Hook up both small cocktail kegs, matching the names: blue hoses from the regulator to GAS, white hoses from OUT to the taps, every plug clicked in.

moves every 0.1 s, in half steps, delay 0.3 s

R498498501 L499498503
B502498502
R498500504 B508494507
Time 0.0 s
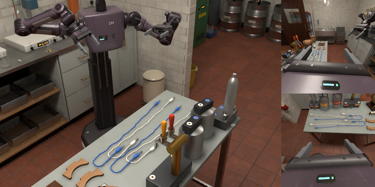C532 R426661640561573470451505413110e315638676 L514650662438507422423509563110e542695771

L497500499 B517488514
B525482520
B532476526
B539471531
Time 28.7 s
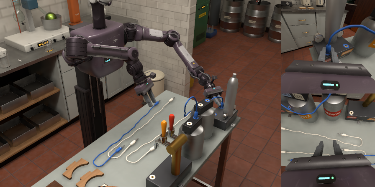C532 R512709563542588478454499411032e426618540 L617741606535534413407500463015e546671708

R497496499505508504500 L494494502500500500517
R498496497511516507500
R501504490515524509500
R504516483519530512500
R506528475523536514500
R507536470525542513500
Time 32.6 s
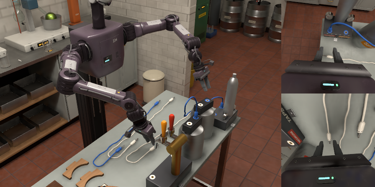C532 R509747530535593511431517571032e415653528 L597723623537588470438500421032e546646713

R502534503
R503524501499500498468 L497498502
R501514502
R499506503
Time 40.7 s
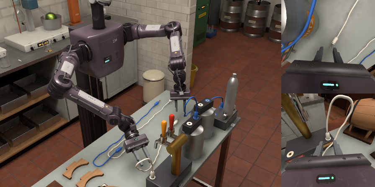C532 R501735484544547423413501451033e402657527 L551739589507600495401508514032e543643662

R453474537532486527500 L493514500515524486500
R454480539527490523500 L498510504510516489500
R459484536520494520500 L500508504506510491500
R468488528512496516500 L500506504504506495500
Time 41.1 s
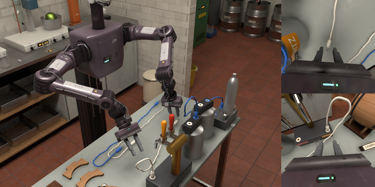C532 R492727491543573447421502438033e389652529 L544744585522597510410516542032e533644645

R480494520508498509500e503488501
R490496511505498504500
hold
hold
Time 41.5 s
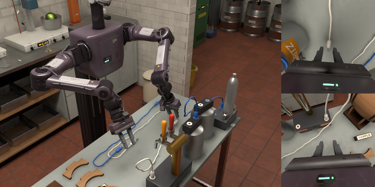C532 R483723499534586461425500434033e386649530 L544746585529595513416519551032e530644641

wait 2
R500498504
R502498506 L502500506
R503498505
hold
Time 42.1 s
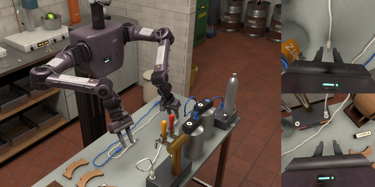C532 R482723500533587463425500433033e386648530 L544746585529595513416519551032e530644641

hold
hold
L500510504
L504524507
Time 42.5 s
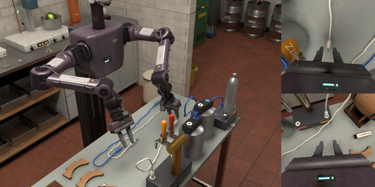C532 R483723500533587463425500433033e387648530 L544747586529595513416519551032e530644641

L507534507
L509536506
L506532506
L505524504500500500468
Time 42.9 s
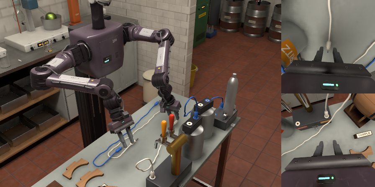C532 R483723500533587463425501433033e387648530 L545750586529595513416518551032e530646641

L502516503
L499506503
L499500503
hold
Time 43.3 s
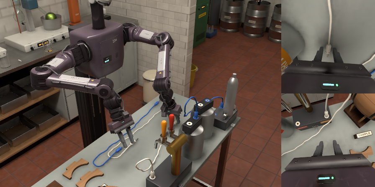C532 R483723500533587463425500433033e387648530 L546757587529595514416518551032e530651640

hold
hold
hold
hold
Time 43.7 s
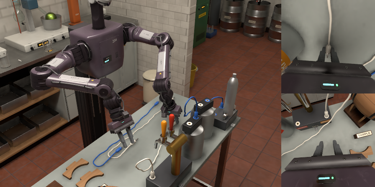C532 R483723500533587463425500433033e387648530 L546758587529595514416518551016e529651640

L498484501492498503500
L499468498483494506500
R499496506 L502450496476492511500
L503438493468490513500
L506422487459488514500
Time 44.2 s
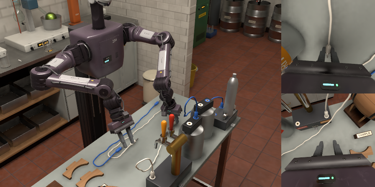C532 R483723500533587464425501433033e387648530 L546755586527596510415519549016e531650641

L512412481453488516500
L519404478450488515500
L523404476452486514500
L528406473451486512500
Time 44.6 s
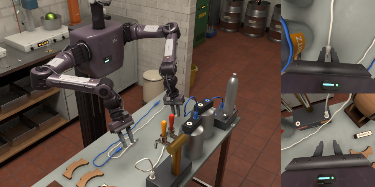C532 R483723500533587463425500433033e386648530 L547740583518597485409522536016e541642658

L534406471448488512500e511504585
L538406471448490512500
L541408472451488512500
L544416472451488512500
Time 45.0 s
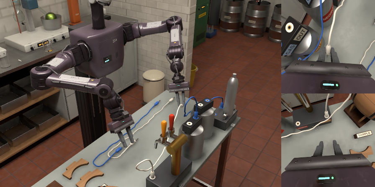C532 R483723500533587463425501433033e386648530 L553720577511587452404522518016e548640681

L545424469450488511500
L545436469451486512500
L543450470453486511500
L535470473459488510500
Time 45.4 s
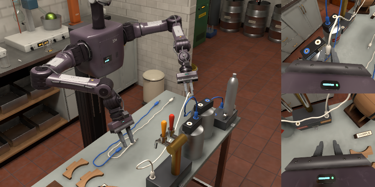C532 R483723500533587463425500433033e386648530 L563700570510564423401517501016e549643697

L525488477466490510500
L516502480474492507500
L508508486482494505500
L503508493488496503500
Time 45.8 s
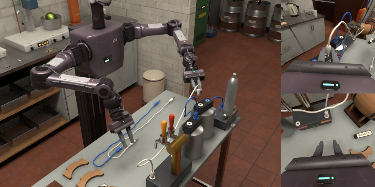C532 R483723500533587463425500433033e386648530 L572691563514537408401506488016e549652701

L499506498494498502500
L498502501
L498500501498500501500
hold
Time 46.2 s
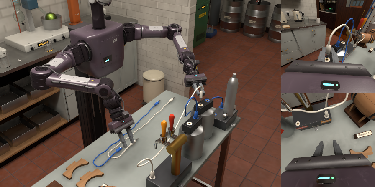C532 R483723500533587463425500433033e386648530 L574693560516526405401500483016e549658700

hold
hold
L499504503
L500512500
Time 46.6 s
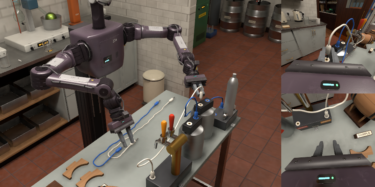C532 R483723500533587463425500433033e386648530 L573693560516525405401500483016e549659700

L500516500
L499518503
L498520504
L498522504
L499532503e500510486
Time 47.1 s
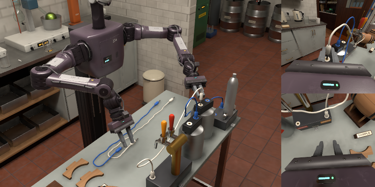C532 R483723500533587463425500433033e386648530 L574696559516525405401500483016e549660699

L499540503500500500500
L499550503
L499560503
L499566503
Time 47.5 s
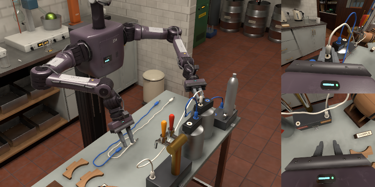C532 R483723500533587463425500433033e386648530 L574700559516524404401500483016e549662698

L499554503
hold
hold
L498542504
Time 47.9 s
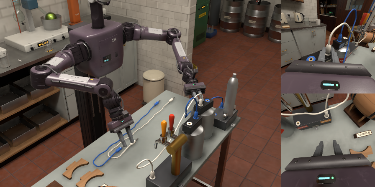C532 R482723501533587463425501433033e387648530 L574704559517520403401501483016e548665696

L498528504
L498514504
L498502504
L498498504
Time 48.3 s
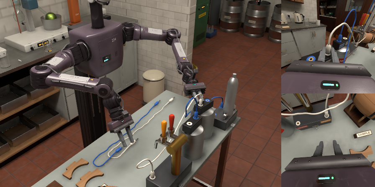C532 R482723500533587463425500433033e387648530 L574704559517519403401500483016e548666696

hold
hold
hold
R498494504506508501500 L498498504503500501516
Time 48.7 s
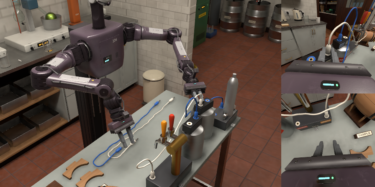C532 R483723500533587463425500433033e387648530 L574704559516524404401500483016e549664697

R497494507513518501500
R495498510517524501500
R492506514522528500500
R488518519526534500500
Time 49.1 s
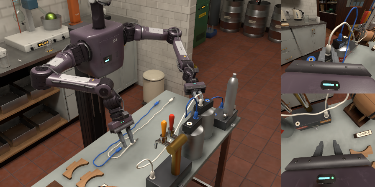C532 R483723500532588464424501435033e387647530 L574704559516524404401500483016e549663697

R487528525529538501500
R483536530531540500500
R481540533531540497500 L498498504
R478542536531540497500 L496494519500498500500
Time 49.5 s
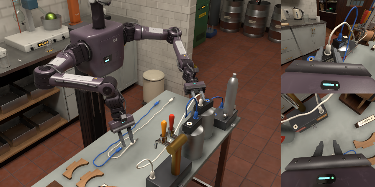C532 R481725503525593473412511455033e391647529 L574704560516525405401500483032e549663698

R476538537531540497500 L493488538502498499500
R473534539530540495500 L492478555506496501500
R472532542530540495500 L490470570511492502500
R470528543530538495500 L491462586519486504500
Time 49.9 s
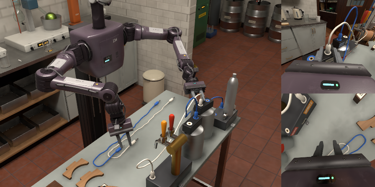C532 R477734510520597489403519488033e391650529 L573704561517525405402500483032e549663699

R469522541529538493500 L491464598527484509500
R468516539529536493500 L492476600534482512500
R470510535527534494500 L496494598539480513500
R478506528523528495500 L496516595543480515500e488464519
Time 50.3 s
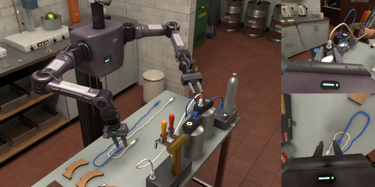C532 R472741518523597505405522523033e385654530 L572698576523534409403500476032e546657713

R484506524518522495500 L495532593542482518500
R489510516515516498500 L496544588541484519500
R495510510511510498500 L495552579537486517500
R499508506506506498500 L496550564530488514500
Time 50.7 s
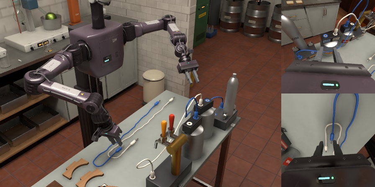C532 R465744526531593518416518551033e376656533 L571696597530560426407500462032e542649724

R499504503 L497544552525490513500
R499500503 L496532535515494509500
L495518522508498505500
L497508514504498502500
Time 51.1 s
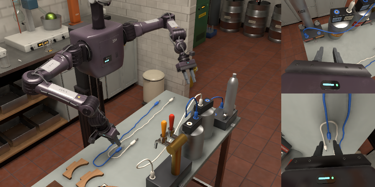C532 R464746528534591523421515560033e373657534 L570707614528580448412500453032e541647725

L499502506503500501500
hold
hold
hold
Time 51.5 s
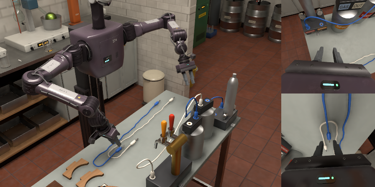C532 R464746528534591523421515560033e373657534 L570712620526586455413500450032e541647724

hold
hold
R498498501
hold
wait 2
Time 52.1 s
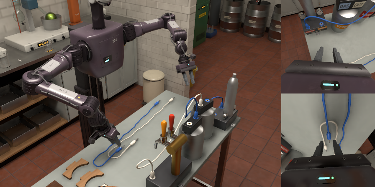C532 R464746528534591523421515560033e373657534 L570712620526586456413501450032e542647724

R499510503
R500522504500498500500
R503532505500496500500
R504536507e522502491
R504532507
R505522504497500499468
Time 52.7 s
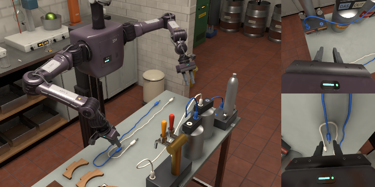C532 R464749528534591523421515559033e374657534 L570712620526586456413501450032e542647724

R500514504
R499506503
R499502503
hold
